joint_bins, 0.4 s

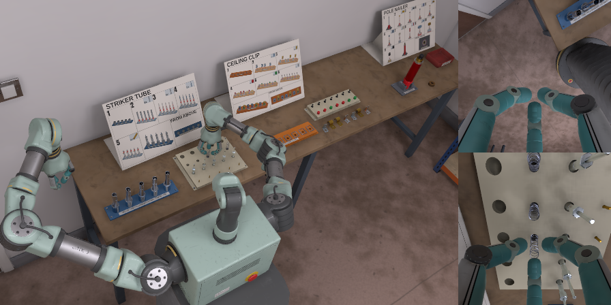R joints 63 37 -59 72 105 -118 -83, 584 -311 61, 0 0 -100, -87 50 0, 22, tips 0 -19 147, 17 9 147, -16 9 147. L joints 131 51 -111 93 -108 125 -94, 472 331 388, 0 0 -100, 0 -100 0, 9, tips 0 13 147, 11 -6 146, -11 -6 147. Torso joints 364. Base. Camera -476 455 1687, 48 -40 -78, -52 -85 11

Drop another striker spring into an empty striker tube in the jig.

128 128 128 129 128 128 129 39 128 128 128 128 128 128 128 128 128 128 128 128 128 128 128 128 18 128 128 128 128 128 128 128 128 128 128 128 128 128
